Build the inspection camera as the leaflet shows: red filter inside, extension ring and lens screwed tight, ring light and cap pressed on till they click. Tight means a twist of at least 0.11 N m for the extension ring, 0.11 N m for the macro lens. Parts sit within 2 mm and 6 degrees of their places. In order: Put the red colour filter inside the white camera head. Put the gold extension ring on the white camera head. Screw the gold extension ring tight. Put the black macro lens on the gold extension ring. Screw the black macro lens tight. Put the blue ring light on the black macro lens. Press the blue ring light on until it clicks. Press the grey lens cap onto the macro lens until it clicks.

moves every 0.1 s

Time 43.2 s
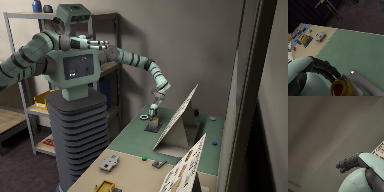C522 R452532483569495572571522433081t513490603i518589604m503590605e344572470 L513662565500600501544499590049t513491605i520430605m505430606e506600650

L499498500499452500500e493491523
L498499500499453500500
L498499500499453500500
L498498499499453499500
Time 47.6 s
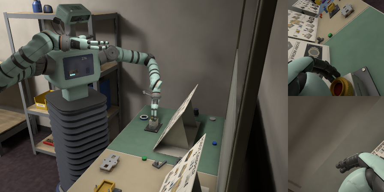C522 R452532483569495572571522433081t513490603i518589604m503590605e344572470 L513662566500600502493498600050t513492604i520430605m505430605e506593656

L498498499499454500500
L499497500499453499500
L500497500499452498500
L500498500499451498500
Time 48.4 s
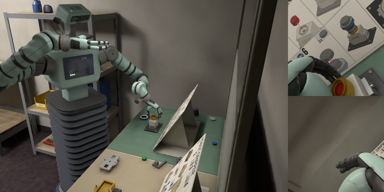C522 R452532483569495572571522433081t513490603i518589604m503590605e344572470 L513662565499600500400499509044t513489604i520433605m506433605e493625645

L499498500501472499500t500495500i500505500m500505500
Lt500496500i500505500m500505500
Lt500496500
L499499501500500499500t500493499m500504499
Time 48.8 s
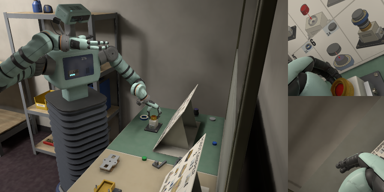C522 R452532483569495572571522433081t513490603i518589604m503590605e344572470 L513662565500600500400500493036t513485605i520437605m506436606e487633637

L499499501t501480495i499510498m499510496
Lt503468489i498516496m499517494
Lt502471490i498515496m499515494
Lt502473491m500516495
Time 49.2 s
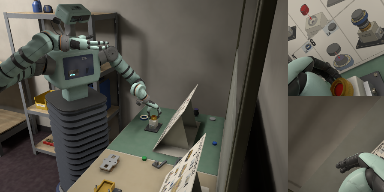C522 R452532483569495572571522433081t513490603i518589604m503590605e344572470 L513662565500600500400500493032t513482604i520438605m505437605e487633637

L499498501500508500500t501480495i499511498m500512497
L500498501500525500500t500485497i499509499m500509498
L500498501500539500500t500490498i500506499m500507498
L499499502500545500500t500492499i500504500m500505499
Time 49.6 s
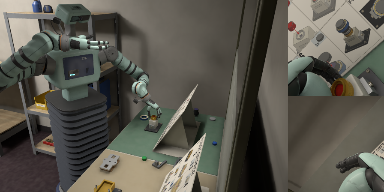C522 R452532483569495572571522433081t513490603i518589604m503590605e344572470 L513662565501600501406500534033t513483604i520438605m505437605e495623646

L499499502499547501500t500494499i500503499m500504499
L499499501499548501500t499496499
L499499501500548501500t499497499i499502499m500503499
L498499501500548501500t500494499i499503500m500504499
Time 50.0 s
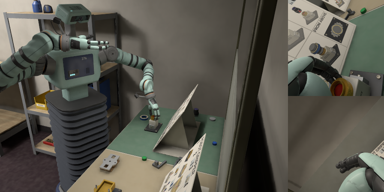C522 R452532483569495572571522433081t513490603i518589604m503590605e344572470 L513662565500600502452499588034t512484604i520437605m505437605e502604657

L499499501499547501500t501489498i499506499m500507498
L500498501499546501500t502482496i499510498m500511497
L501498501500545501500t502477494i499513497m500514496
L501498501499545501500t502478495i499511498m500513497
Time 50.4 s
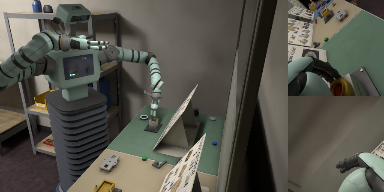C522 R452532483569495572571522433081t513490603i518589604m503590605e344572470 L513662565501600502519498598032t514482604i520438605m505437605e507590655

L500497500499547501500t500481495i499510498m500511497
L500498500499548501500t500484496i499509498m500509497
L500498500499548501500t499489498i499506499m500507498
L499498499500548501500t499493499i499504500m501506499
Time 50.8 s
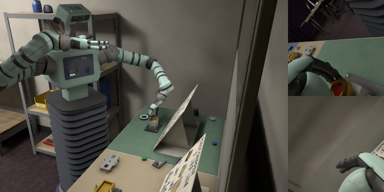C522 R452532483569495572571522433081t513490603i518589604m503590605e344572470 L513662566500600500579500561033t514483604i520438605m505437605e509596645

L499497499501544500500t499495499i500503499m500504499
L499497499500534500500t500499500i500501500m500501500
L499498499500518500500t501500500i500499500m499499500
L498498500500499500500t500501500i500499500m500499500
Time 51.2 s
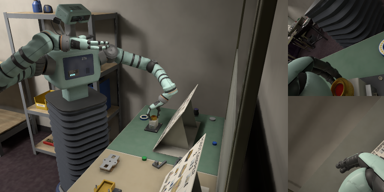C522 R452532483569495572571522433081t513490603i518589604m503590605e344572470 L513662565500600500596500527036t515485605i520437605m505436606e511599634

L498498501501481500500t499501500i500498500m500498500
L499499501501466500500t499501500i500497500m500497500
L499498501500456500500t499507500i500493500m500493500
L499498501499453500500
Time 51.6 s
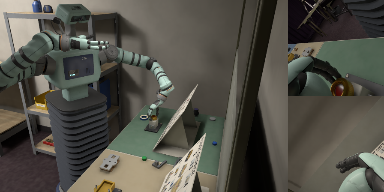C522 R452532483569495572571522433081t513490603i518589604m503590605e344572470 L513662565500600501569499573045t513489605i520432605m505431606e509597644

L499498500499453500500
L499499500499452499500
L499499501500453499500
L497498500499455500500e493501515
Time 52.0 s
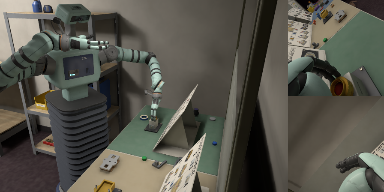C522 R452532483569495572571522433081t513490603i518589604m503590605e344572470 L513662566500600502505498600050t513492605i520430605m505429606e508590654

L497498499499455500500
L498498500499453500500e486533508
L500498500499452499500
L501498500499452498500
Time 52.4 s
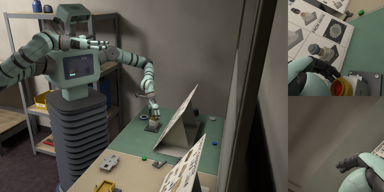C522 R452532483569495572571522433081t513490603i518589604m503590605e344572470 L513662565498600501439499580051t513492605i520430605m505429606e502602658

L500498500500452498500
L500498500500452498500
L500498499501452498500t500495500i500504500m500504500
L500498500501454499500t500494500i500505500m500505500
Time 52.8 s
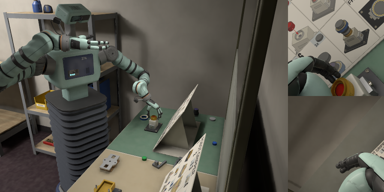C522 R452532483569495572571522433081t513490603i518589604m503590605e344572470 L513662565499600499402499520047t513490605i520431605m505431606e496620647

L499498500501461499500t500494500i500505500m500505500
L498499500501478498500t500495500i500505500m500506500
Lt500496500i500504500
Lt500495499m500503499
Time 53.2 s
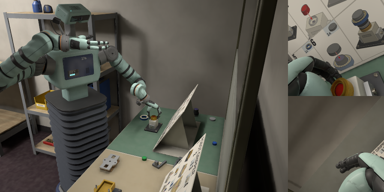C522 R452532483569495572571522433081t513490603i518589604m503590605e344572470 L513662565500600500400500492036t513485605i520436605m505436606e489631638

Lt501483496i499509498m500509497
L500498501500505500500t502471491i498515497m500515495
L500498501500521500500t502471490i498516496m500515495
L500498501500537500500t502472491i498516496m500515495
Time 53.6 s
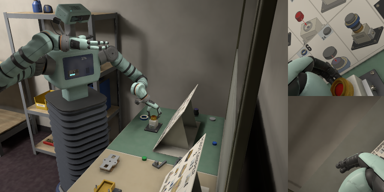C522 R452532483569495572571522433081t513490603i518589604m503590605e344572470 L513662565500600500401500514032t513482604i520438605m505438605e492627642

L500498501500545501500t502476493i499513497m500512496
L500498501500548501500t502482495i499510498m500510497
L499498501500548500500t502487497i499507499m500507498
L499499501500548500500t501491498i499505499m500505499
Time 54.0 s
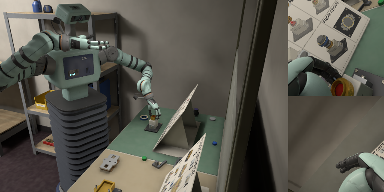C522 R452532483569495572571522433081t513490603i518589604m503590605e344572470 L513662565500600501434499575033t513483604i520437605m505438605e500608655

L498499501499548501500t501493499i500504499m500503499
L498499501499547501500t500495500i500504500m500503500
L499499501500546501500t501492499i500505500m500504499
L500498501500545501500t502487497i499507499m500507498
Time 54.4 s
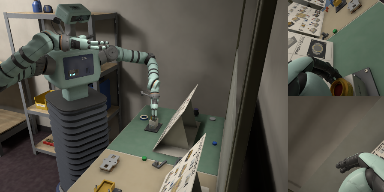C522 R452532483569495572571522433081t513490603i518589604m503590605e344572470 L513662565501600501499499600034t512484604i521437606m505437605e506592656

L501498501500545501500t503486497i499508498m500508498
L500498500499547501500t502488498m501507499
L499498500499548501500t500489498i499508499
L498498500499548501500t499488498
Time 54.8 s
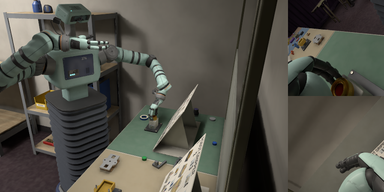C522 R452532483569495572571522433081t513490603i518589604m503590605e344572470 L513662565501600500564500577033t514483604i521437605m505438606e509593649

L498498500500548501500t499488498i499507499m500506498
L498498500501545500500t500492499i499505499m500504499
L498498500501536500500t501498500i500501500m500501500
L499498500500522500500t501500500i500499500m500499500
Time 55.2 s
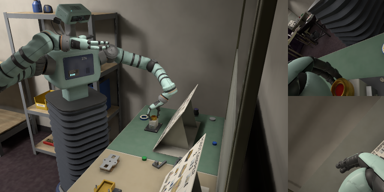C522 R452532483569495572571522433081t513490603i518589604m503590605e344572470 L513662565500600500596500528035t514485605i521437606m505438606e511598635

L499498501500503500500t500501500i500498500m500498500
L498498501501485500500t500501500i500498500m500497500
L498499501501468500500t500502500i500497500m500497500
L499499501500457500500t500505500i500494500m500494500
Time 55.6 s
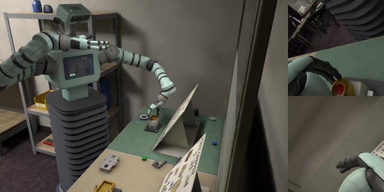C522 R452532483569495572571522433081t513490603i518589604m503590605e344572470 L513662565500600501583500556040t514487605i521434606m505434606e510598639

L499498501499453500500t500506500m500494500
L499498501500453500500t499504500
L500499501500453499500
L499499501499453499500
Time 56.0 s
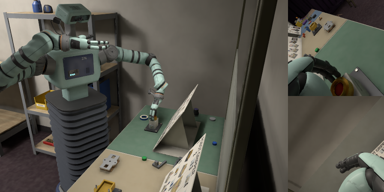C522 R452532483569495572571522433081t513490603i518589604m503590605e344572470 L513662566501600502525498597050t513492605i521430605m505429606e508592652

L497498500499455500500e495495514
L497498500499457500500
L498498500499455500500e487530510
L500498500499453499500
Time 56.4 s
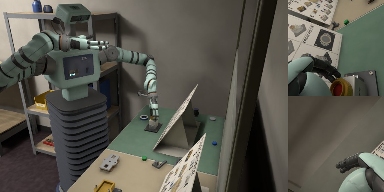C522 R452532483569495572571522433081t513490603i518589604m503590605e344572470 L512662565498600501460498592050t513492605i521430605m505429606e505595657

L501498500499452498500
L500498500499451498500
L500498500500451499500
L500498499501452499500t500498500i499502500m500503500
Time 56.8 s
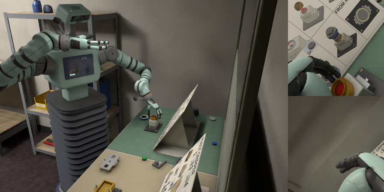C522 R452532483569495572571522433081t513490603i518589604m503590605e344572470 L513662565498600499409499542050t513492605i521430605m505429606e499613652

L499499500501454498500t500492500i499508500m500508500
L499498500501457498500t500496500i500505500m500506500e477542461
L499498500501473498500t500490499i500505500m500505499
L499498500501490499500t500499500
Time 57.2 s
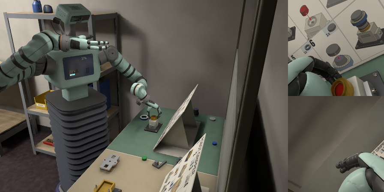C522 R452532483569495572571522433081t513490603i518589604m503590605e344572470 L513662565500600499400500493036t513484605i520436606m505436605e491629639

Lt500496500i500505500m500501500
Lt500491498i500506499m500505499
L499499501500502499500t502475493i499512497m500512496
L499499501500514500500t504463485i498519494m500519493
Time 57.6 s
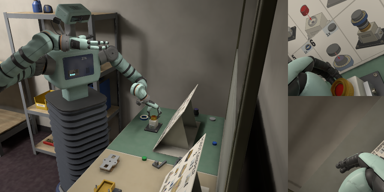C522 R452532483569495572571522433081t513490603i518589604m503590605e344572470 L513662565500600500400500497032t513482604i520438605m505437605e491629638

L499499501500528500500t504463484
L500498502500540500500t504463484i497521494m499520493
L500498502500547500500i497520494
L500499501500550500500t503466486i497519495m499519494
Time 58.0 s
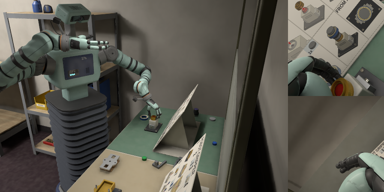C522 R452532483569495572571522433081t513490603i518589604m503590605e344572470 L513662565500600501416500555031t514482604i520439605m505438605e499614651

L500499501500550501500t502470489i498516496m500515495
L499499501500551501500t501476492i498512497m500512496
L499499501499550501500t500483495i499509498m500509497
L499499501499547501500t500487497i499507499m501507499
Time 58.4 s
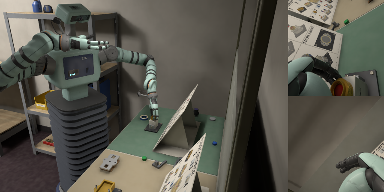C522 R452532483569495572571522433081t513490603i518589604m503590605e344572470 L512662565500600501477499597032t513482604i520439605m504437605e505595657

L500499501499544501500t500488498
L501499501500545501500t501481495i499510498m500510497
L501499501500547500500t503472491i499514496m500514495
L500498500499547501500t502470490i498516496m500515495
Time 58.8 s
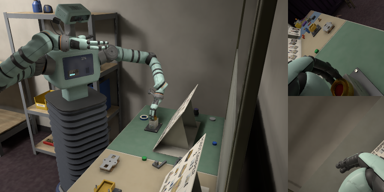C522 R451532483569495572571522433081t513490603i518589604m503590605e344572470 L513662565501600501544499590031t514482604i520439605m505438605e509590651

L499498500499544501500t502466487i498518495m500517494
L499498500499537501500t501464486
L499498500500530500500t499466486
L498498500500520500500t497469488i498517495m500514495
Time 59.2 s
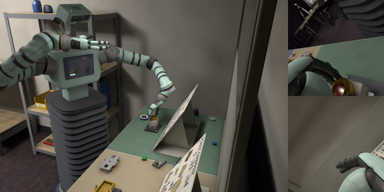C522 R452532483569495572571522433081t513490603i518589604m503590605e344572470 L513662565500600500582500557030t521482604i520438605m505440605e510596642

L498498501500509500500t493472490i498516496m500512496
Lt490475492i499514497m500510497
Lt489478493i500512497m501508497
Lt487481495i500511498m501507498
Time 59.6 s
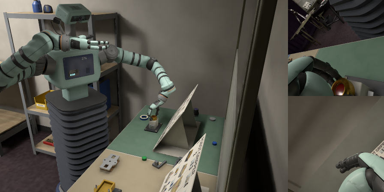C522 R452532483569495572571522433081t513490603i518589604m503590605e344572470 L513662565500600500584500555031t520482604i520438605m504439605e510596641

L498498501501504500500t487483495i500510498m502506498
L498498500500507500500t487483495
L500499499500507500500i499508498m501508498
L500498498t489479493i499509498m500511497
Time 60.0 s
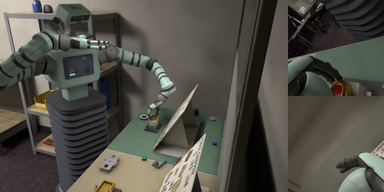C522 R451532483569495572571522433081t513490603i518589604m503590605e344572470 L513662566500600500588500548030t517482604i520440605m505437605e511597639

Lt491475491i499511497m500513496
Lt491472490i499512497m500515495
Lt493472490
Lt495487497i499506499m500507498
Lt500501500i499500500m499500500
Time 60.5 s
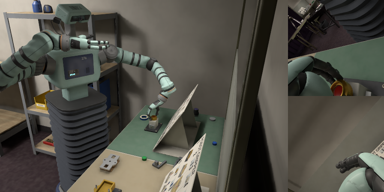C522 R452532483569495572571522433081t513490603i518589604m503590605e344572470 L513662566500600500588500548030t518482604i521440605m505437605e511597639

Li500499500m500499500
Lt499501500i500498500m500498500
Lt498501500i500498500m500498500
Lt497503500i500497500m500497500
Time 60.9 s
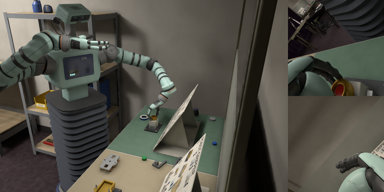C522 R452532483569495572571522433081t513490603i518589604m503590605e344572470 L513662565500600500588500548036t519485604i521438605m505435605e511597639

Lt495505500i499494500m500496500
Lt494505500i499494500m500497500
Lt496503500i499497500m500499500
Lt498500500
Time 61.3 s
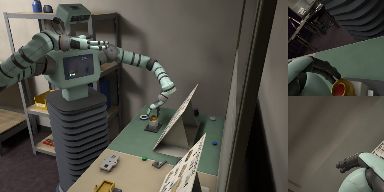C522 R452532483569495572571522433081t513490603i518589604m503590605e344572470 L513662565500600500588500548045t513490605i520432605m505432605e511597639

L499492501500499500500t499504500i500496500m500496500
L499482501500498500500
L502473501500491500500
L508466502501482501500
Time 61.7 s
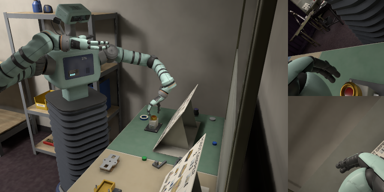C522 R452532483569495572571522433081t513490603i518589604m503590605e344572470 L514653565500600501582500557052t513493605i520428605m505428605e511592641

L516461503501477501500
L525457505501474500500
L532456507501473499500
L537456508500474499500
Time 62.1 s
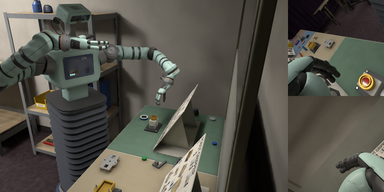C522 R452532483569495572571522433081t513490603i518589604m503590605e344572470 L526635568500600502554499584052t513493605i520428605m505428605e511580649

L539458509500476499500
L540460510500476499500
L541462511499476498500
L542464512499476498500
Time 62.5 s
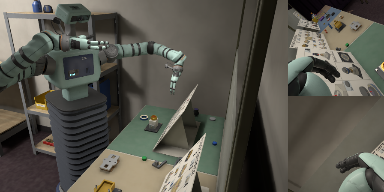C522 R452532483569495572571522433081t513490603i518589604m503590605e344572470 L545618572500600501520499598053t513493605i520428605m505428605e510570653

L543466514499476498500
L544468515498476498500
L546472517497476499500e501492496
L547478518497476499500e501493494
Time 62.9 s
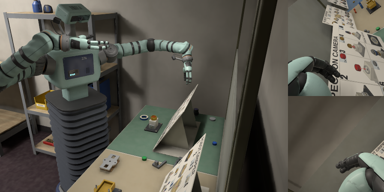C522 R452532483569495572571522433081t513490603i518589604m503590605e344572470 L565606579501600498484502599053t513493605i520428605m505428605e509566653

L546487519497475498500e503498493
L545497520498474498500
L540510521499476499500
L534524521500478499500
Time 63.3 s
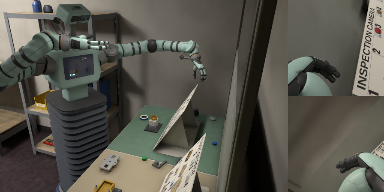C522 R452532483569495572571522433081t513490603i518589604m503590605e344572470 L584607588502600495449505586053t513493605i520428605m505428605e511566649

L525536521501481500500
L516544520502484501500
L509549519502487501500
L503552517502490501500
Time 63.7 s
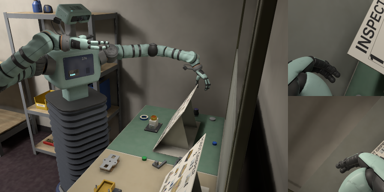C522 R452532483569496572571522433081t513490603i518589604m503590605e344572470 L591627596501600498431502572053t513493605i520428605m505428605e511573648

L499553516502491501500
L496554515502492501500
L494551514501493500500
L493546513501494500500e498517499
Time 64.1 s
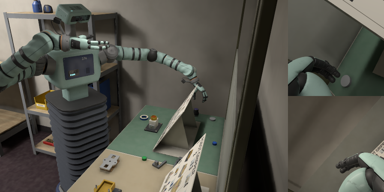C522 R452532483569496572571522433081t513490603i518589604m503590605e344572470 L590650603499600499423500563053t513493605i520428605m505428605e511583649

L493537511501495499500
L494527508500496499500
L495517504500497500500
L497506502
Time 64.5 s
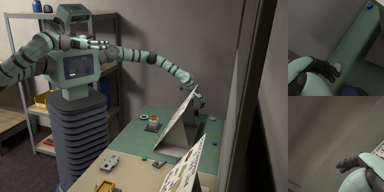C522 R452532483569496572571522433081t513490603i518589604m503590605e344572470 L589662606499600500419500559053t513493605i520428605m505428605e510588649

hold
hold
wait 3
L498497499
hold
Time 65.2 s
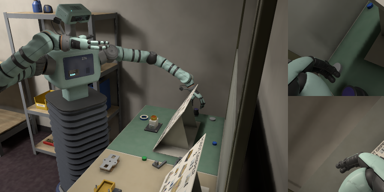C522 R452532483569495572571522433081t513490603i518589604m503590605e344572470 L588662606500600500419500559053t513493605i520428605m505428605e510588649

hold
L498499500t500499500i500501500m500501500
L497504501
L497509502t500497500i500503500m500503500
L498510502t500496500i500502500m500502500
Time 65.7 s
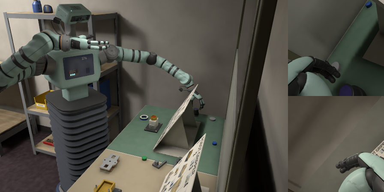C522 R452532483569495572571522433081t513490603i518589604m503590605e344572470 L588664606500600500419500559050t513492605i520429605m505429605e510589649

L498510501t501487499i500506500m500506499
L498508501t500497500i500502500m500501500
L499505500t500502500
L499502500
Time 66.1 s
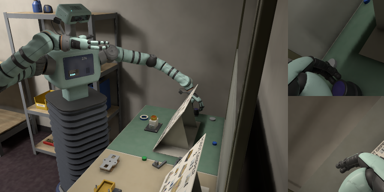C522 R452532483569496572571522433081t513490603i518589604m503590605e344572470 L588668606499600500419500559041t513487604i520433605m505432605e510593647

L499500500t500503500i500499500
hold
hold
L498498500t500497500i500503500m500503500
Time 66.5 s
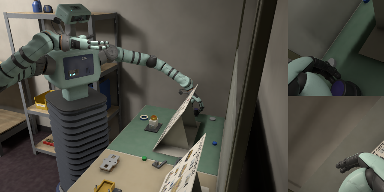C522 R452532483569495572571522433081t513490603i518589604m503590605e344572470 L588669606500600500419500559045t513489604i520432605m505432605e510593647

Lt500495500i500505500m500508500
Lt500495500i500505500m500505500
Lt500495500i500505500m500505500
Lt500496500i500505500m500504500
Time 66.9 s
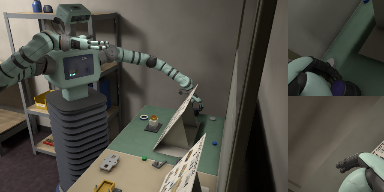C522 R452532483569495572571522433081t513490603i518589604m503590605e344572470 L588669606500600500419500559033t513484604i520438605m505438605e510593647

Lt500496500i500504500
Lt500499500i500501500m500501500
Lt501489498i499505499m500505498
Lt502479494i499509497m500510496
